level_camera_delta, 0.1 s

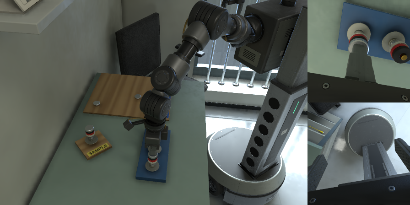R 422 542 1394, 0 100 0, 85 0 53, 110. L 15 723 610, -1 100 -1, 12 1 99, 0. Base. Camera 1616, 2 64 77, 100 -2 0

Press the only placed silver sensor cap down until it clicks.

R497499497500500500500 L499490502501500499540 B500500500
